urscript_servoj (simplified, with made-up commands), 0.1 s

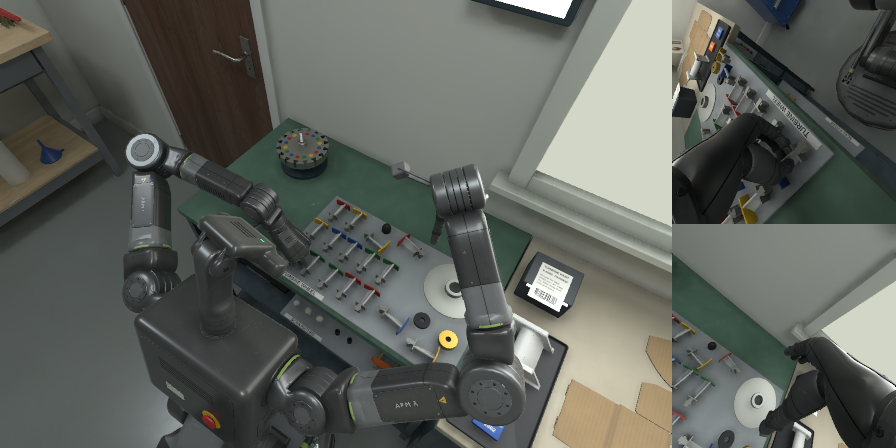R joints 156 52 -88 89 -83 101 -142, 502 -288 307, 0 0 -100, 100 0 0, 96, tips 15 -12 123, 21 106 124, 4 106 125, -13 107 122, -28 104 102. L joints 137 38 -101 128 110 -58 -21, 386 54 29, 26 20 -95, 21 94 26, 1, tips 15 -38 124, 23 -55 125, 6 -55 125, -10 -40 64, -21 -39 58. Torso joints 107. Base. Camera -22 -357 943, 50 32 -80, 53 -85 -1
right: servoj([2.7191, 0.9098, -1.5431, 1.5613, -1.4424, 1.7630, -2.4752])
right: rq_move(0)
right: set_thumb([0.015, -0.012, 0.123])
right: set_index([0.021, 0.106, 0.124])
right: set_middle([0.004, 0.106, 0.125])
right: set_ring([-0.013, 0.107, 0.122])
right: set_little([-0.028, 0.104, 0.102])
left: servoj([2.3866, 0.6639, -1.7620, 2.2255, 1.9236, -1.0130, -0.3738])
left: rq_move(251)
left: set_thumb([0.015, -0.038, 0.124])
left: set_index([0.023, -0.055, 0.125])
left: set_middle([0.006, -0.055, 0.125])
left: set_ring([-0.010, -0.040, 0.064])
left: set_little([-0.021, -0.039, 0.058])
set_torso([0.107])
set_base([0.000, 0.000, 0.0000])

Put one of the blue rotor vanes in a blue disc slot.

left: servoj([2.3870, 0.6640, -1.7613, 2.2254, 1.9248, -1.0131, -0.3741])
left: rq_move(255)
left: set_thumb([0.017, -0.052, 0.119])
left: set_index([0.022, -0.048, 0.122])
left: set_middle([0.005, -0.048, 0.122])
left: set_ring([-0.010, -0.040, 0.061])
left: set_little([-0.020, -0.039, 0.056])
set_base([0.000, 0.000, -0.0002])
